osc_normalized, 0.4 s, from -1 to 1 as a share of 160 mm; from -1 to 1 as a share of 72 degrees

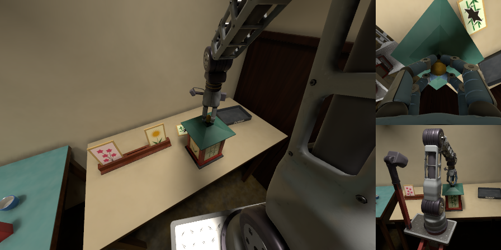R 706 10 1029, 0 0 -100, 93 -37 0, 5, tips 19 -9 146, 18 12 146, -18 8 145, -18 -8 146. Base. Head -9 43. Camera 286 176 1402, 72 -12 -69, -16 -99 0

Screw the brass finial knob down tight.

[0.001, -0.001, -0.001, 0.005, 0.004, -0.675, 1.00, 0.000, 0.000, 0.000, 0.000, 0.000, 0.000, 0.000, 0.000, 0.000, 0.000, 0.000, 0.000, 0.000, 0.000, 0.000, 0.000, 0.000]
